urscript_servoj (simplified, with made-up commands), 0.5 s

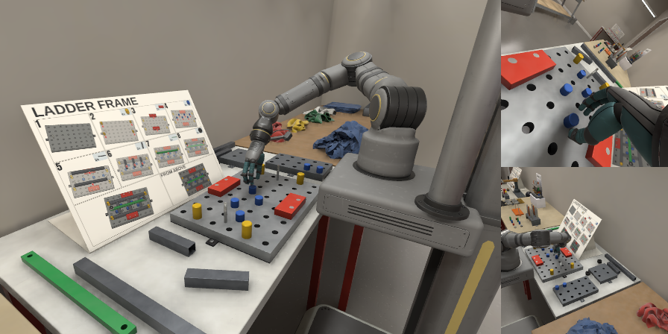R joints 63 69 69 116 -38 41 -69, 401 84 47, -2 2 -100, 1 100 2, 35, tips 13 15 105, 20 63 105, 5 64 106. Torso joints 592. Base. Camera 35 748 388, 46 -81 -37, -86 -51 3
servoj([1.0981, 1.2059, 1.2030, 2.0305, -0.6674, 0.7159, -1.1977])
rq_move(143)
set_thumb([0.013, 0.015, 0.105])
set_index([0.020, 0.063, 0.105])
set_middle([0.005, 0.064, 0.106])
set_torso([0.592])
set_base([0.000, 0.000, 0.0000])

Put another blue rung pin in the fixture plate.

servoj([1.4280, 1.1977, 1.2372, 1.9906, -0.6237, 0.8352, -1.3191])
rq_move(142)
